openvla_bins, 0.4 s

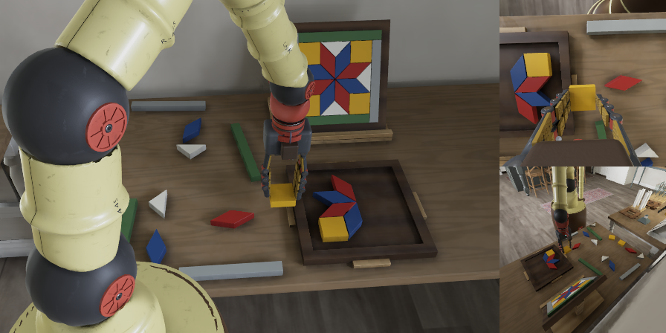R 73 47 1080, -2 72 69, -100 5 -7, 54. Base. Camera 870, 0 -72 -70

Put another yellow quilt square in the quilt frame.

181 106 159 127 130 129 94 128 128 128
